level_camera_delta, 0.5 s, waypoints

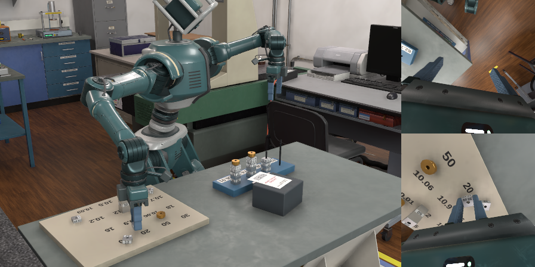R -181 631 1123, -1 100 0, 33 1 -94, 23. L 296 469 1877, 0 100 0, 41 0 91, 110. Base. Camera 678, 0 32 95, 100 1 0

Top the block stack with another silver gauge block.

R568447566500495500496 L500500500 B500500500
